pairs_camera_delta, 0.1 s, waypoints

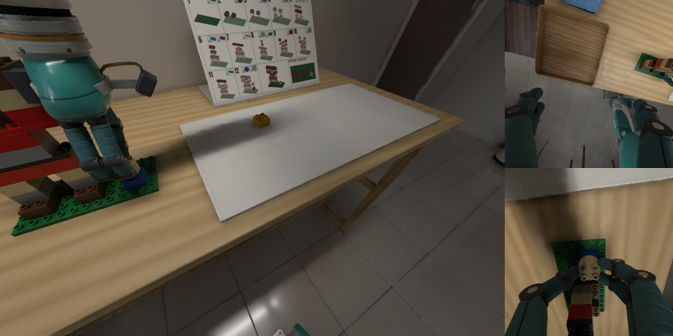R -208 -8 268, -8 74 67, 41 64 -65, 22, tips 0 -21 145, 12 20 146, -12 16 146. L -522 -36 -139, 0 70 72, 78 -45 44, 126, tips 0 75 145, 12 -74 147, -12 -74 147. Base. Head -39 46. Camera 999, 0 -70 -72

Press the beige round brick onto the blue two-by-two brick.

R: position x=+0 y=+4 z=+4 rotation rx=+0.0 ry=+0.0 rz=+0.0 grip=-14 thumb thumb_x=+0 thumb_y=+20 thumb_z=-8 index index_x=+0 index_y=-19 index_z=-7 middle middle_x=+0 middle_y=-14 middle_z=-5 | L: position x=+0 y=-1 z=+0 rotation rx=+0.6 ry=-0.3 rz=+0.3 | base forward=+0 left=+0 turn_left=+0.0 | head pan=+0.1 tilt=+0.0
